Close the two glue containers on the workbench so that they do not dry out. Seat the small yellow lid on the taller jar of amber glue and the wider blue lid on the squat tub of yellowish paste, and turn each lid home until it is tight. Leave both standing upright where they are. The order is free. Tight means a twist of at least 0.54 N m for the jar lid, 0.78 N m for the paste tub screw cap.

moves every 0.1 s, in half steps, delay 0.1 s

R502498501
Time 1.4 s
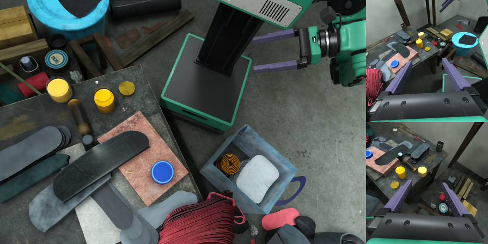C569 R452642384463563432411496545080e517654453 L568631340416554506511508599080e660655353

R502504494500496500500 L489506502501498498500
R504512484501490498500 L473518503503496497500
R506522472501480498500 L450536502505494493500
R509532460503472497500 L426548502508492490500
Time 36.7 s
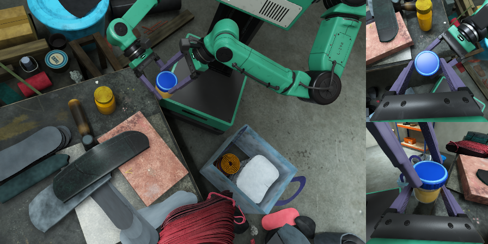C569 R521694340570541441436500423066e518665436 L517681342445581481467500595068e617639325

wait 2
L502498501500500500514
L502496501
L500488500506492500500
L500482500515480499500
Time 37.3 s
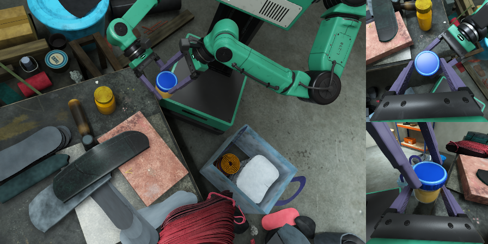C569 R521694340570541441436500423066e518665436 L517681342445581481467500595080e617639326

L502488501531458497500
L502496501543436495500
L504500501547424494500
L504500501545420494500
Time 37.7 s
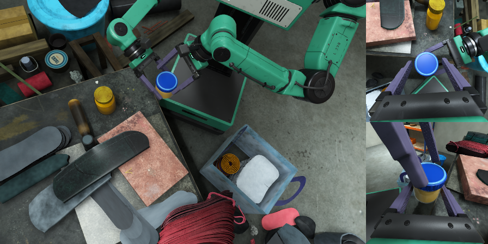C569 R521694340570541441436500423066e518665436 L517679342452586484441482579080e612641328

L504500501543418493500
L504500501540418490500
L503500503537416488500e459498517
L503500503532414489500e463478503
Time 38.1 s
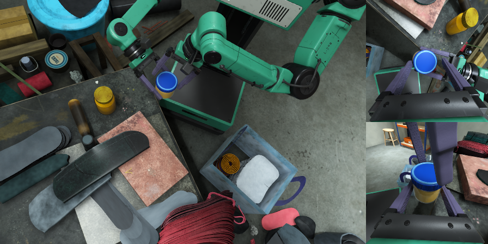C569 R521694340570541441436500423066e518665436 L517679342466593489407469522080e605644333

L504500501528414487500e465466495
L504500500527412487500e466470500
L504500501523412485500e466472504
L504500501519412484500e467466502
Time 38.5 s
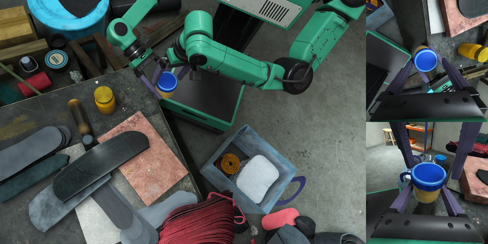C569 R521694340570541441436500423066e518665436 L518680342482598494413481455080e597639333

L504500501515412484500
L504502501511420483500
L501510503507446488500
L500516500502474494460
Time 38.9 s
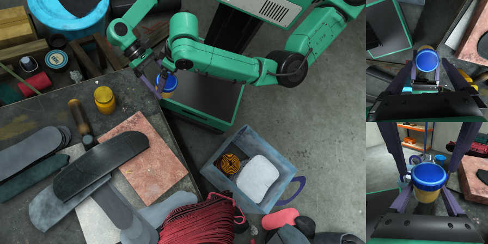C569 R521694340570541441436500423066e518665436 L518680343497600499456498410080e590634335

L502512501500492500460
L502502501499498502460
L502498501
hold
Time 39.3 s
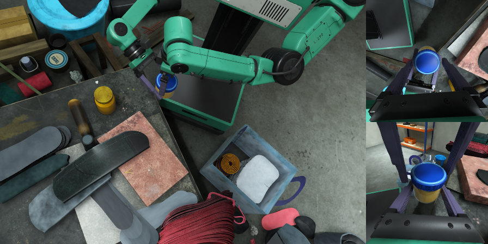C569 R521694340570541442436500423066e518665436 L518683343500600500467500406080e589635337

hold
L502498501500502500490
L502498501500500500490
L502498501500500500490
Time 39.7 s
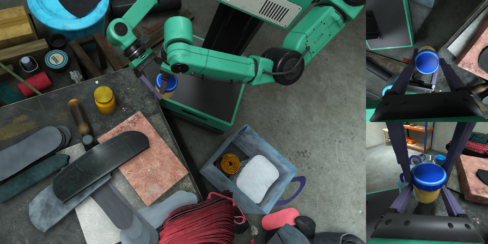C569 R521694340570541441436500423066e518665436 L518683343500600500467500406068e589635337

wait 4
L502500501
L502500501500508500500
L502500501500546500500
L502500501500586500500e500480489
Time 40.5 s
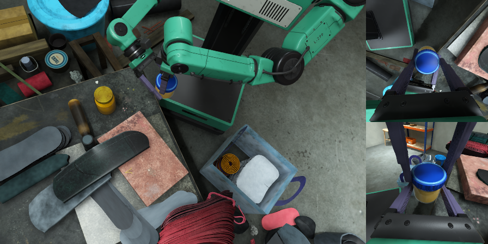C569 R521694340570541441436500423066e518665436 L518683343500600500465500406068e589634337

L502500501500606500500
L502500501500610500500
L502500501500610500500
L502500501500610500500
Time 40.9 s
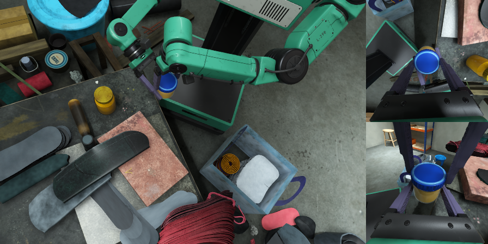C569 R521694340570541441436501423066e518665436 L518683343500600500412500453068e589631335

L502500501500610500500
L502500501500610500500
L502500501500610500500
L502500501498610499500
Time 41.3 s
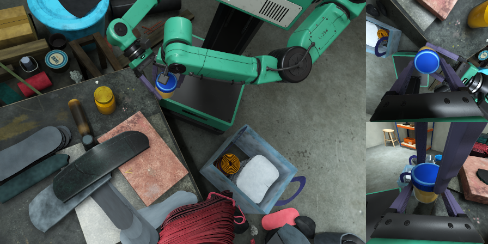C569 R521694340570541441436501423066e518665435 L518683343500600500405500532068e589628333

L502500501498610499500
L502500501500610500500
L502500501500610500500
L502500501500610500500
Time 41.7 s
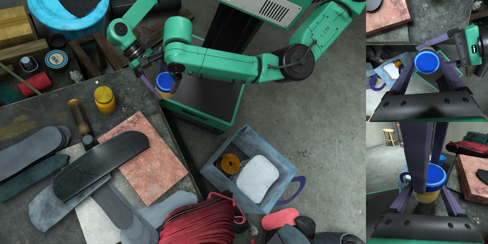C569 R521694340570541441436500423066e518665436 L518683343500600500459500591068e589625332

L502500501500610500500
L502500501500610500500
L502500501500610500500
L502500501500610500500e500500500
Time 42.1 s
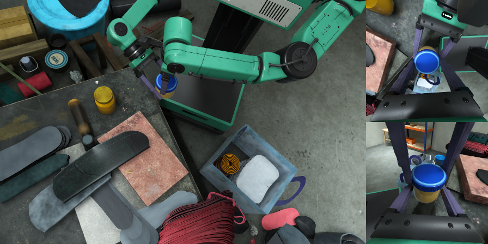C569 R521694340570541441436500423066e518665436 L518683343500600500538500592068e589623332

L502500501500610500500
L502500501500606500500
L502498501500580500500
R501496503 L502498501500552500500
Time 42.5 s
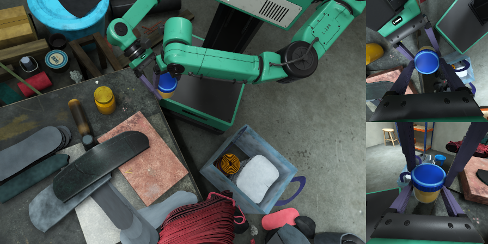C569 R521694340570541441436500423066e518665436 L518683343500600500593500536068e589622331

L502498501500538500500
L502500501499534502500
L502500501499536502500
L502500501498538499500
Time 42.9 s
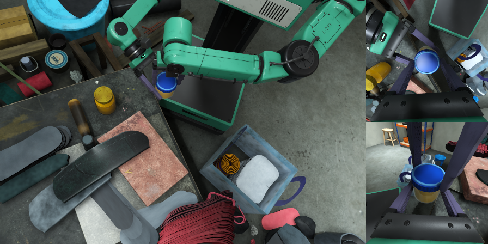C569 R521694340569541441435500424066e518665436 L518683343500600500600500504068e589621331

L502500501498538499500
L504500501500538500500
L504500501500540500500
L504498501500540500500
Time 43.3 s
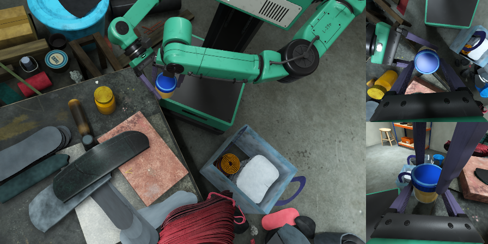C569 R521694340568541439433500425066e519665437 L518683343500600500598500481068e589621331

L504498501500530500500
hold
hold
R503496503498494499500 L504500501500506500514
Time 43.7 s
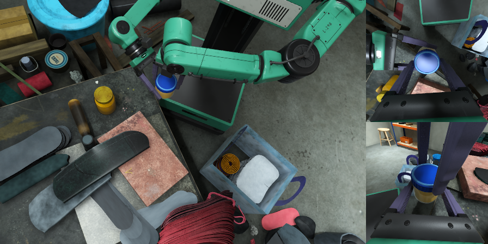C569 R521694340567541438432500426066e520665437 L518683343500600500594500467068e589621331

R501496503500498500500 L504496501500500500511
R501496503500500500500 L502478501
L502460501499502502500
R502498501 L506446496498502506500
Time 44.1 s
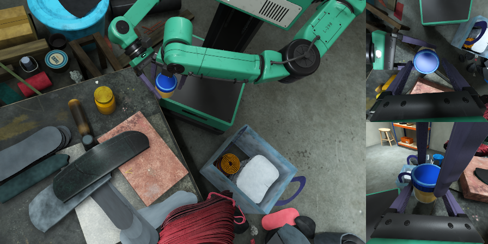C569 R520694340567541439433500426066e519665437 L518682342500600500595500468079e589620331

R498496499 L511442487499500513500
R484486498500504500500 L518452475499500525500
R467474496500508500500 L523466468497500535500e587514456
R445458494500512500500 L528474466498500540500
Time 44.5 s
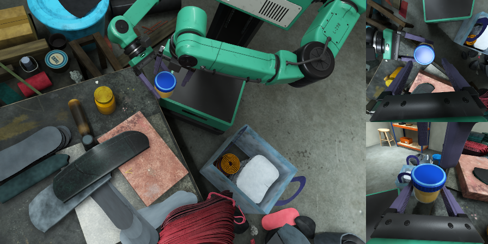C569 R519693340567541438432500427066e519665437 L519671340489599499594510467079e596616325

R424444492500514500500 L528476466498500540500
R416440491500516500500e467494485 L528476466497500537500
R414438491499518502500e469494482 L526476465497500537500
R414438491499518502500 L525478469498502533500
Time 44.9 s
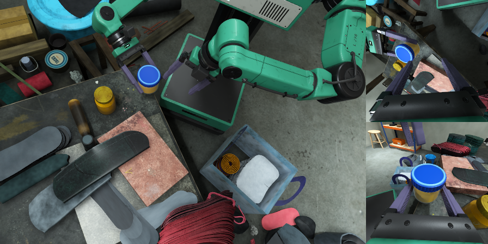C569 R504682338560541432425501434066e512664435 L525666332461592497587536467079e618621318

R414438491500518500500 L523482474498500527500
R412444490498520499500 L512488485498500516500
R407452490498520499500 L504496495500500506500
R401466490500520500500
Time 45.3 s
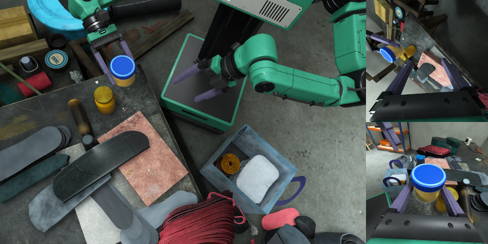C569 R485670336550541424417500445066e504661432 L529662326443582495578552466079e633624319

R397480491500522500500
R395490490499524502500
R395494490499524502500 L504498501
R395498490499524502500
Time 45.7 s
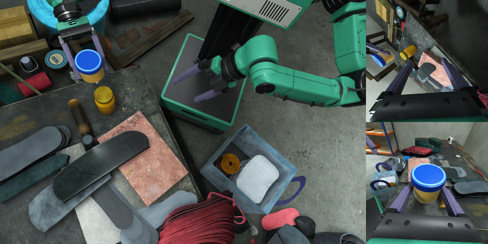C569 R462665334539540417409501458066e495656427 L529662326443582496578553466079e634624319

R397506491500522500500
R413528492501520503500
R436552495501516503500
R465572497
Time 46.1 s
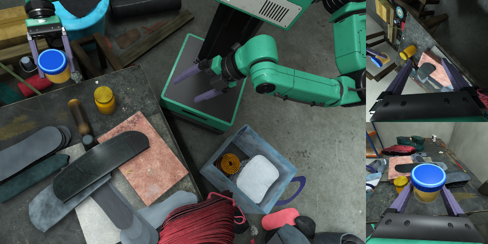C569 R440667332526540412404501472066e487651420 L529662326443582496578553466079e634624319

R488582498
R500588500
R504586501
R504576501
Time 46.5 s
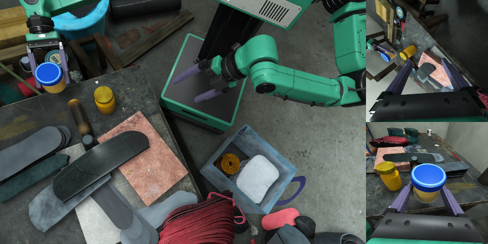C569 R435684331523540411403501475066e487651414 L529662326443582496578553466079e634624319

R504562501
R504544501
R502526501502502501514
R502510501
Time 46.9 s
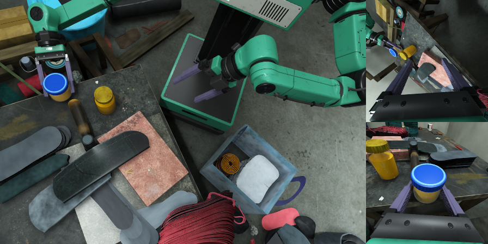C569 R436699331523540411403500475066e486650407 L529662326443582496578553466079e634624319

hold
hold
hold
hold
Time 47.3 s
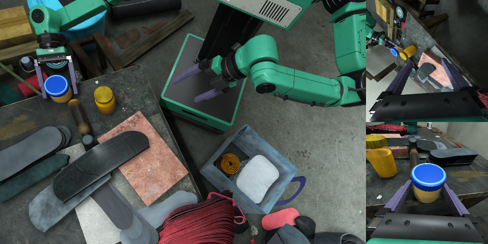C569 R436700331522541411403501476080e486649407 L529662326443582496578553466079e634624319

hold
hold
hold
R504496501
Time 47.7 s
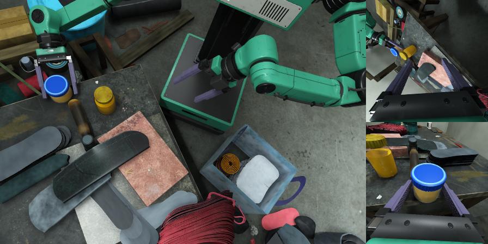C569 R436700331522541411403501476080e486650407 L529662326443582496578553466079e634624319

hold
hold
hold
R500484511
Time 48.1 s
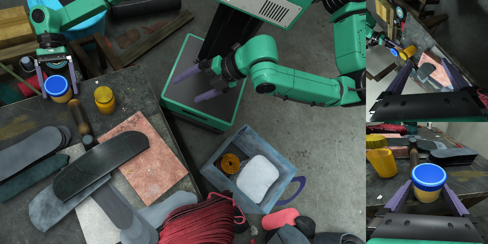C569 R436700331522541411403501476080e486650407 L529662326443582496578553466079e634624319

R495470524
R492452538
R490438548e505504543
R489436551506502502500
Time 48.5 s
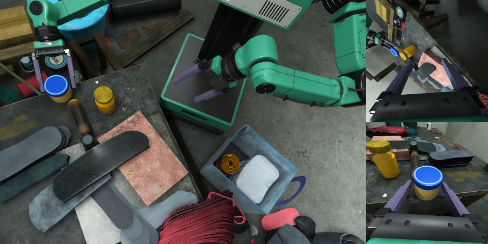C569 R434695336522541411403500477080e487651413 L529662326443582496578553466079e634624319

R487440551516508504500
R488446549526514504500
R489452545531518503500
R491460535526518506500
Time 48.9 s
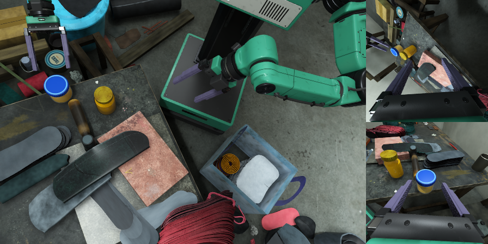C569 R431682347515552416401501483080e488650426 L529662326443582496578553466079e634624319

R493470523519512505500
R498484512510506502500
hold
hold
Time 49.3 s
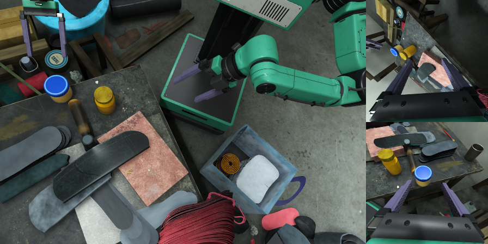C569 R429676352505564423400500493080e488647434 L529662326443582496578553466079e634624319

hold
hold
hold
hold
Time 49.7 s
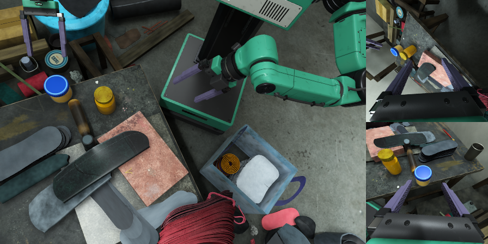C569 R429676352505564423400500493080e488647434 L529662326443582496578553466079e634624319

hold
hold
hold
hold
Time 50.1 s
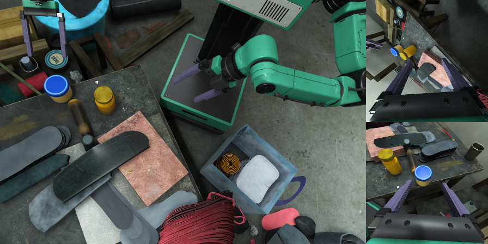C569 R429676352505564423400500493080e488647434 L529662326443582496578553466079e634624319

done
